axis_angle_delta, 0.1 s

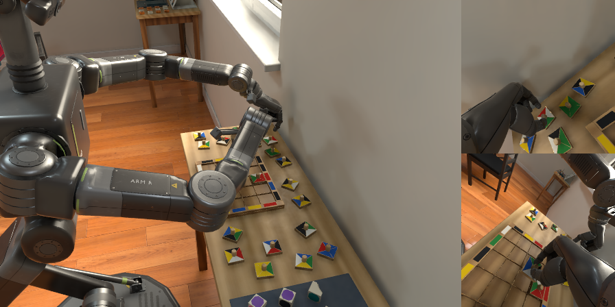R 501 95 81, 0 0 -100, -1 100 0, 1, tips 15 35 125, 16 58 126, 7 44 64, -10 42 58, -22 41 53. L 658 272 69, 0 -1 -100, -100 9 0, 12, tips 15 -28 125, 15 -66 125, 7 -43 74, -10 -40 66, -22 -39 60. Base. Camera 275 -806 781, 17 79 -58, 97 -22 -1

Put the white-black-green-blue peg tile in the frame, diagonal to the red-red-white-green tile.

right position: 0.8 2.5 -1.1; rotation: 0.05 -0.05 1.00 6.6; gripper: 0.0; thumb: 0.1 0.8 -0.3; index: 0.1 -0.8 -0.2; middle: 0.0 0.0 0.0; ring: 0.0 0.0 0.0; little: 0.0 0.0 0.1
left position: 0.7 1.3 -0.8; rotation: 0.06 -0.01 1.00 4.0; gripper: 1.2; thumb: 0.0 0.0 0.0; index: 0.0 0.0 0.0; middle: 0.0 0.0 0.0; ring: 0.0 -0.1 -0.1; little: 0.1 0.0 0.0
base: 0.0 0.0 0.0
